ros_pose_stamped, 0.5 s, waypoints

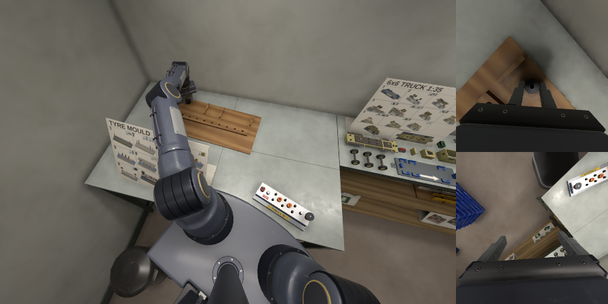R 331 -429 1158, 1 0 -100, 29 96 0, 110. L 516 661 807, 4 9 -100, 85 -52 -1, 31. Base. Head 35 61. Camera 26 38 1577, 39 27 -88, 57 -82 0
right_pose: {position: {x: 0.3313, y: -0.4292, z: 1.1580}, orientation: {x: 0.149, y: 0.989, z: -0.001, w: 0.003}}
right_gripper: {position: 0.1100}
left_pose: {position: {x: 0.5163, y: 0.6610, z: 0.8070}, orientation: {x: -0.872, y: -0.488, z: -0.040, w: 0.027}}
left_gripper: {position: 0.0310}
base: {forward: 0.0000, left: 0.0000, turn_left: 0.000}
head: {pan: 0.603, tilt: 1.073}

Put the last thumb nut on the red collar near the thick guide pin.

right_pose: {position: {x: 0.3314, y: -0.4290, z: 1.1580}, orientation: {x: 0.149, y: 0.989, z: 0.000, w: 0.003}}
left_pose: {position: {x: 0.5062, y: 0.6328, z: 0.8858}, orientation: {x: -0.864, y: -0.501, z: -0.041, w: 0.028}}
left_gripper: {position: 0.0003}
base: {forward: 0.0000, left: -0.0001, turn_left: 0.000}
head: {pan: 0.601, tilt: 1.071}
